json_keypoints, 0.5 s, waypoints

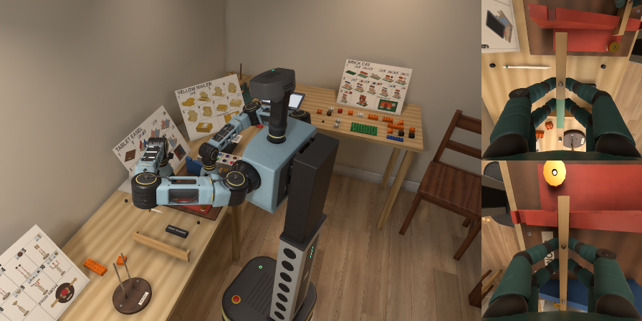R 374 3 66, 1 -1 -100, 97 25 0, 5, tips 19 -8 130, 19 13 130, -19 13 130, -19 -8 131. L 461 199 178, -1 0 -100, -97 -26 1, 5, tips 18 9 130, 19 -12 131, -19 -12 130, -19 9 130. Base. Camera -407 903 1212, 43 -64 -64, -82 -57 1
{"right": {"points": [373.3, 4.3, 185.7, 362.1, 0.0, 65.6, 386.3, 6.4, 65.7], "thumb": [18.6, -8.2, 130.0], "index": [18.6, 13.0, 130.1], "middle": [-18.6, 12.7, 130.0], "ring": [-18.6, -8.2, 130.8]}, "left": {"points": [461.7, 199.2, 298.1, 449.0, 196.0, 178.2, 473.0, 202.4, 178.0], "thumb": [18.3, 9.4, 130.1], "index": [18.6, -11.7, 130.7], "middle": [-18.6, -11.9, 130.1], "ring": [-18.6, 9.2, 130.2]}, "base": [0.0, 0.0, 0.000]}

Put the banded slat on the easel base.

{"right": {"points": [372.9, 3.5, 180.7, 364.6, 0.0, 60.6, 384.0, 4.9, 60.8], "thumb": [18.6, 15.0, 116.8], "index": [18.6, -27.5, 98.4], "middle": [-18.6, -28.0, 96.3], "ring": [-18.6, 31.1, 99.2]}, "left": {"points": [461.8, 198.6, 298.2, 451.5, 196.3, 178.3, 470.8, 201.5, 178.2], "thumb": [18.3, -16.8, 114.9], "index": [18.6, 30.2, 97.8], "middle": [-18.6, 28.0, 99.1], "ring": [-18.6, -29.6, 99.3]}, "base": [-0.2, 0.0, 0.000]}
